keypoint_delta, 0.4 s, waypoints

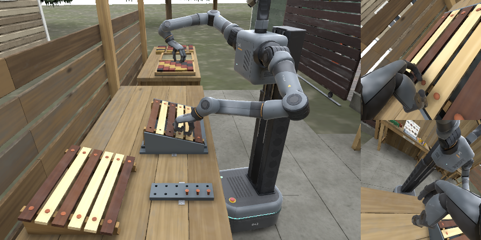R -15 411 1681, 0 100 -1, 87 -1 -49, 43, tips 17 17 124, 26 77 125, 6 76 125, -15 77 121. L -1 620 1025, -17 98 -3, 93 15 -34, 11, tips 17 -27 108, 26 -66 109, 6 -44 73, -13 -40 65. Base. Camera 702, 0 47 88, 100 1 0

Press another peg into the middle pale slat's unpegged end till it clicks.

R499500500t500500500i500500500r500500500 L496512499499500503508502500t500500500i500501500m500500501r500500501 B500500500
